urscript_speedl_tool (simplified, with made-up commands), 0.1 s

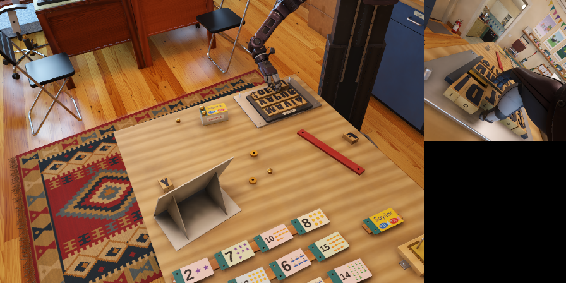R 204 968 1331, 12 95 -28, 38 -31 -87, 64, tips 13 2 104, 20 79 105, 6 79 105, -8 34 55, -18 33 50. Base. Camera 1005, -5 70 72, 100 7 0

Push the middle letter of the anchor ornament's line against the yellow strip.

speedl(in_tool([0.024, -0.051, -0.018, 0.00, 0.00, 0.00]), a=5)
rq_move(55)
set_thumb([-0.001, -0.028, -0.001])
set_index([0.000, 0.000, 0.000])
set_middle([0.000, 0.000, 0.000])
set_ring([0.000, 0.000, 0.000])
set_little([0.000, 0.000, 0.000])
set_base([0.000, 0.000, 0.00])
